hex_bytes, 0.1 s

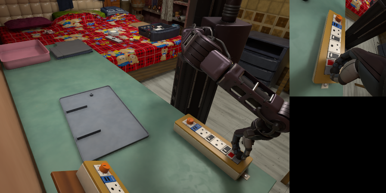R 341 494 383, 4 95 -31, -15 31 94, 17, tips 13 23 104, 20 52 105, 5 53 105, -8 33 56, -18 33 50. Base. Camera 568, 3 58 81, 100 -4 0

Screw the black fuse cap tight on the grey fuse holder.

800800800800800800FF37F37DE7FF8008008008008008008007F37F3800800800800800800
